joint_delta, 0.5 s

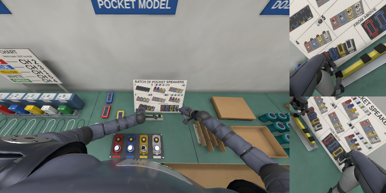R joints 21 44 -52 92 41 -38 7, 492 -205 83, 0 0 -100, 84 55 0, 72, tips 15 -12 123, 16 106 124, 6 44 75, -10 40 66, -22 39 59. L joints 18 22 -62 89 -10 -67 78, 459 97 36, 0 0 -100, -98 -19 -1, 8, tips 17 -30 106, 18 -61 108, 7 -44 70, -9 -40 62, -21 -39 56. Torso joints 881. Base. Camera 121 14 802, 57 11 -81, 20 -98 0

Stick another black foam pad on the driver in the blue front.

R500501500501500500500499t500501500i501500501m500500501r500500500l500500500 L426569484664456419530497t500498499i500504498m500500496r499499497l500498497 B500500500
